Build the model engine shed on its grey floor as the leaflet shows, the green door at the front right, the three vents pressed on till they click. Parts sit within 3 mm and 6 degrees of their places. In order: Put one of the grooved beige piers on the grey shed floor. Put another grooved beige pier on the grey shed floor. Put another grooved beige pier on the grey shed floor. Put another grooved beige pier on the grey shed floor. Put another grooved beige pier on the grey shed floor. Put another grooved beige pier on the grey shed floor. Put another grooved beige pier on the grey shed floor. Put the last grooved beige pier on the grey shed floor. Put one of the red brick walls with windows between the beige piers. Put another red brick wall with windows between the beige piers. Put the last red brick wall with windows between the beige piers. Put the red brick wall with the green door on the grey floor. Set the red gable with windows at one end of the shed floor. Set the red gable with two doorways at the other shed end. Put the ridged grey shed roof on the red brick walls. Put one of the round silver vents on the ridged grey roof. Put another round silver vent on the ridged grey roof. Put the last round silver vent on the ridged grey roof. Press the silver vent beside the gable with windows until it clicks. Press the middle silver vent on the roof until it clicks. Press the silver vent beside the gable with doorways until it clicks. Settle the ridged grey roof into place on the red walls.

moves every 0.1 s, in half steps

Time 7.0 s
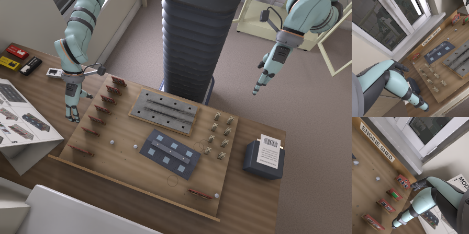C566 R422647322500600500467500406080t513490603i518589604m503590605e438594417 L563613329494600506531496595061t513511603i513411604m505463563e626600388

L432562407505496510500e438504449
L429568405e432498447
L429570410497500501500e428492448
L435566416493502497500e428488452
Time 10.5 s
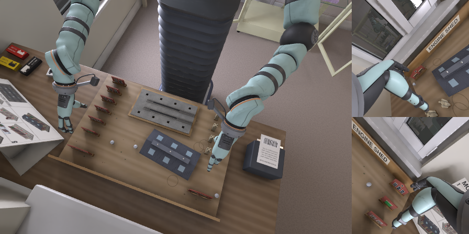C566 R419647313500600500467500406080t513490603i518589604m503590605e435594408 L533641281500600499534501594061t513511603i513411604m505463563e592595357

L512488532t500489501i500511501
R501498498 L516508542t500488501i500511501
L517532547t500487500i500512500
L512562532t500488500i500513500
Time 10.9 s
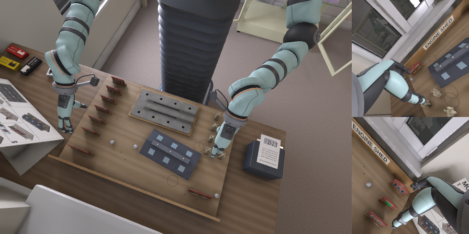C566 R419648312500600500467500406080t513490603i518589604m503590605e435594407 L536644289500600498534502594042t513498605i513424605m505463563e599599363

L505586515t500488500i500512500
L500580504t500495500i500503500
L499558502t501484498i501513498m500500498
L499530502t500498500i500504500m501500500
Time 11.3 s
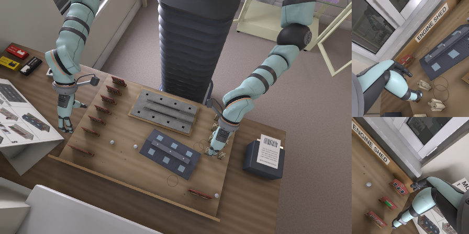C566 R419647312500600500467500406080t513490603i518589604m503590605e435594407 L537661291500600499534501594024t513486604i513435605m505463562e595603366

Lt500498500
Lt500493499i500508499m500501500
Lt501479494i502521494m500500497
Lt499501500i499498500m499500500
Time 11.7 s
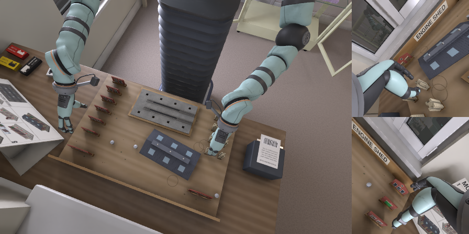C566 R419647312500600500467500406080t513490603i518589604m503590605e435594407 L537662291500600499534501594008t513476603i514448604m505464561e595603366

Lm500500501
Lt499512503m500500502
hold
hold
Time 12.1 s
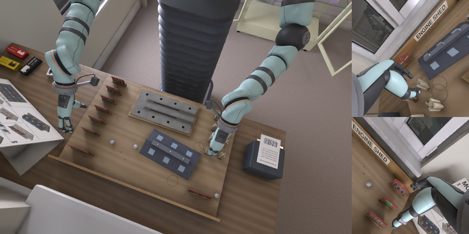C566 R419647312500600500467500406080t513490603i518589604m503590605e435594407 L537662291500600499534501594019t512483605i513438605m505463562e595603366

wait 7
L500496500
hold
hold
hold
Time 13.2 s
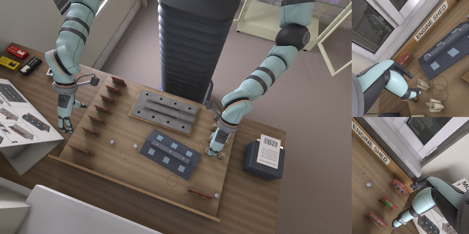C566 R419647312500600500467500406080t513490603i518589604m503590605e435594407 L537662290500600499534501594020t512483605i513438605m505463562e595603366

L498510499497498501500t500494500i500504500
L499522497
L499522497t500494500i500504500
L500518500t500495500i500504500
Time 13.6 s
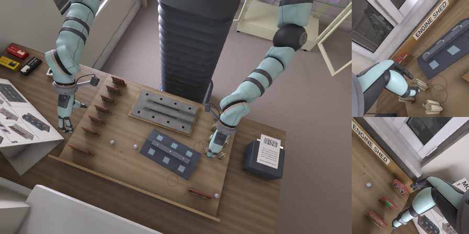C566 R419647312500600500467500406080t513490603i518589604m503590605e435594407 L536666290499600498533502594013t512478605i513442605m505463562e593604366

Lt500496500i500504500
L501500503t500496500i500504500
Lt500495500i500504500
Lt500495500i500504500
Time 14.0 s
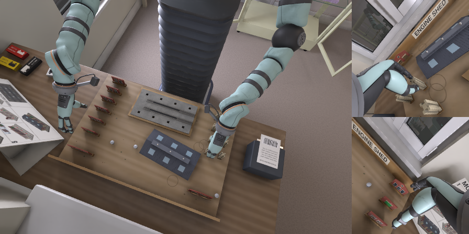C566 R419647312500600500467500406080t513490603i518589604m503590605e435594407 L536668290499600498533502594006t512473605i513446605m505463562e592604366

Lt500495500i500504500
Lt500499500i500501500
L499492502t501495498i501505498m500500499
L499488502t501492497i501508497m500500497
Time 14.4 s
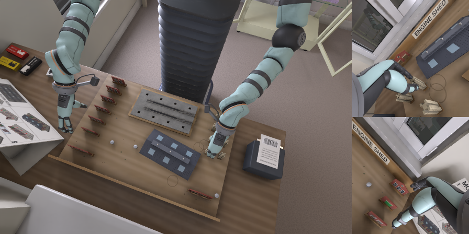C566 R419647312500600500467500406080t513490603i518589604m503590605e435594407 L536667290499600498533502594003t512471605i513447605m505463562e592604366

L502484501
L502482501t501491497m500500497
L501486503m500500497
hold
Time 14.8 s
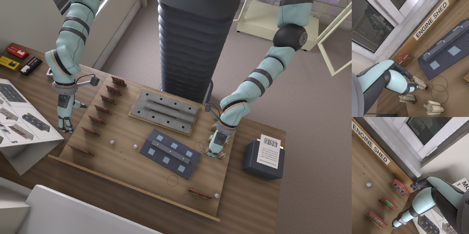C566 R419647312500600500467500406080t513490603i518589604m503590605e435594407 L536665289499600498533503594002t513470604i513448605m505463559e593604366

Li501508498m500500497
hold
hold
L491478507t500493498m500500498
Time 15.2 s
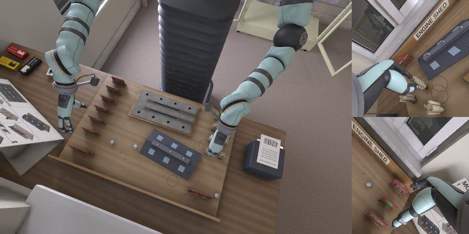C566 R419647312500600500467500406080t513490603i518589604m503590605e435594407 L536665289499600498533502594002t513470604i513448605m505463556e593604366

L479460516
L454468532
L429486546499500502500m500499498e466514511
L416494554e455516513
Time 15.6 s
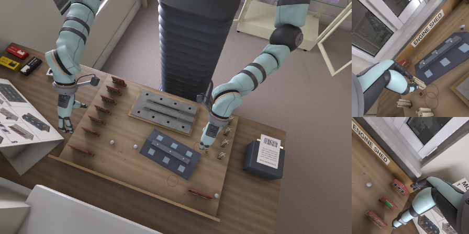C566 R419647312500600500467500406080t513490603i518589604m503590605e435594407 L526659296499600497533503594002t512470604i513448605m506463554e590606368

L413496557e447516517
L411498556497500501500e442514519
L413498557
L413496557499500502500
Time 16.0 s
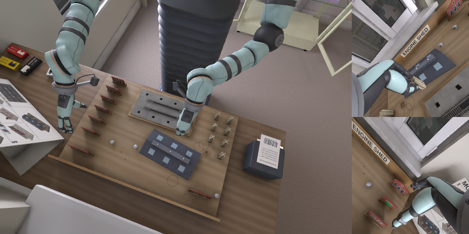C566 R418648312500600500467500406080t513490603i518589604m503590605e435594407 L507659308498600496533504594003t512470604i513448605m506462553e578609372

L413496557
L414496558
L413496557497500501500
L413496557e433482507
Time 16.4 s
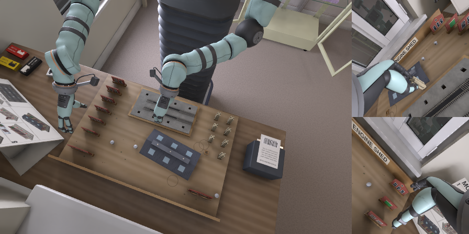C566 R418648312500600500467500406080t513490603i518589604m503590605e435594407 L487659320498600495533505594003t512470604i513448605m506462553e562609378

L415496556499500502500e440468490
L424496551499500502500e441464487
L436500545e443464492
L460510528e458470493
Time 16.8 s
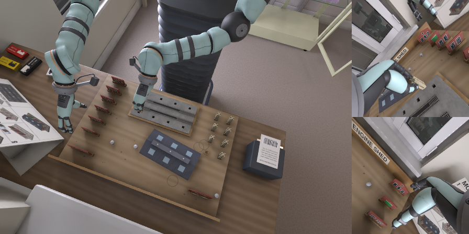C566 R418648312500600500467500406080t513490603i518589604m503590605e435594407 L469660331497600494532506594003t512470604i513448605m506462553e549602376

L482518513e475478493
L498518506e488486493
L503508503e494490493
L504502501
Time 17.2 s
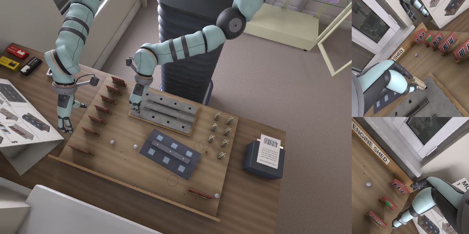C566 R418648312500600500467500406080t513490603i518589604m503590605e435594407 L467663333497600494533506594003t512470604i513448605m506462553e546599375

hold
L502496501
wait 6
L504496501
hold
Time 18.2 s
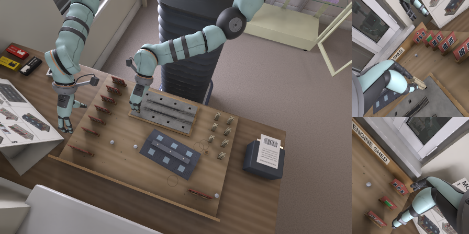C566 R418648312500600500467500406080t513490603i518589604m503590605e435594407 L467664333497600495533506594003t512470604i513448605m506462553e546599375

L504496501
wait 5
L504500501499498504500t502492498
L504504501e500498496
L503506503497498501500e496492494
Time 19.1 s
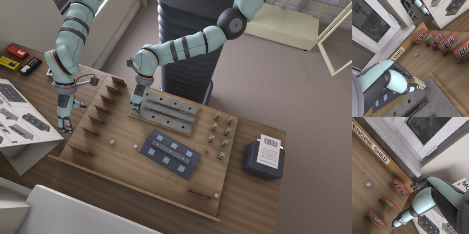C566 R418648312500600500467500406080t513490603i518589604m503590605e435594407 L467664333495600494532507595003t513470605i513448605m506462553e546599374

L504506501e493492495
L504506501e493492497
L504508501e492492499
L502504501
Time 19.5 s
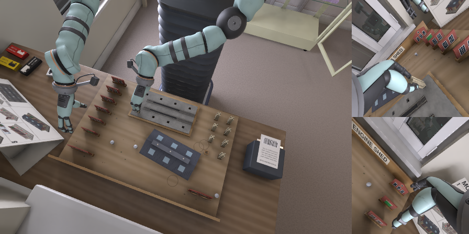C566 R418647312500600500467500406080t513490603i518589604m503590605e435594407 L467666333495600493531508595002t513470605i513448605m506462553e545598374

hold
L504500501
hold
hold
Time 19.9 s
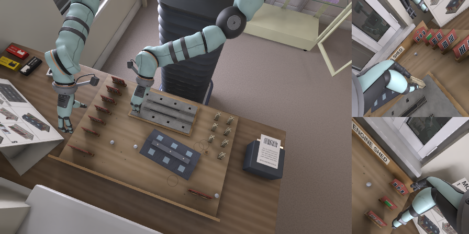C566 R418648312500600500467500406080t513490603i518589604m503590605e435594407 L467666333495600493531508595002t513470605i513448605m506462553e545597374

hold
L500492504495502490500e483488500
L497486507492504482500e472478500
L498488506494502487500
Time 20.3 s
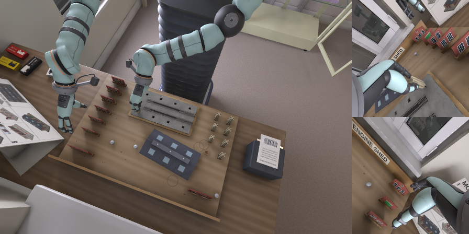C566 R418648312500600500467500406080t513490603i518589604m503590605e435594407 L467665333502599490533509594003t514470605i513448605m506462553e542595374

L501492503498500495500t499492498
hold
hold
hold
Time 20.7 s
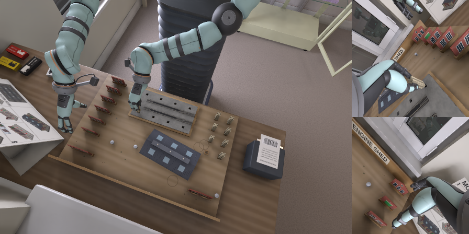C566 R418648312500600500467500406080t513490603i518589604m503590605e435594407 L467665333504599489533509594003t512470605i513448605m506462553e541595374

hold
hold
L503498499504496501500
L503498497509492503500
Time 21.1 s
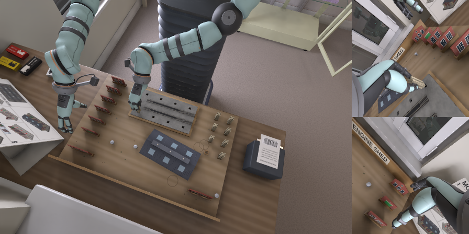C566 R418648312500600500467500406080t513490603i518589604m503590605e435594407 L467665333504599490532508594003t512470605i513448605m506462553e541594374

L503500499t501492497e489486496
Le489486496
L504502501
L503506503
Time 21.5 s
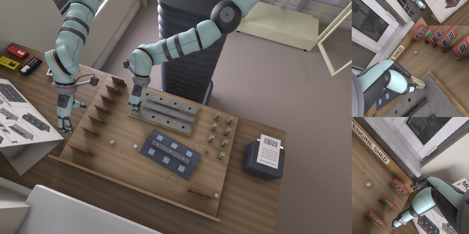C566 R418648312500600500467500406080t513490603i518589604m503590605e435594407 L467666333503600493530506595003t512470604i513448605m506462553e539592374

L503506503e487492501
L504506501e487490500
Le491496501
hold
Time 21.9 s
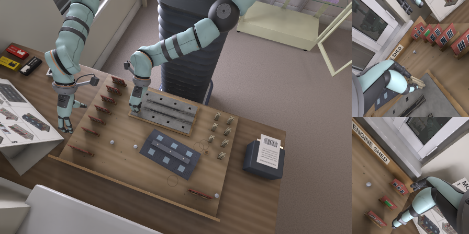C566 R418648312500600500467500406080t513490603i518589604m503590605e435594407 L467668333503600493530506595002t512470604i513448605m506462553e538591374

hold
hold
hold
Lt501496499i501504499
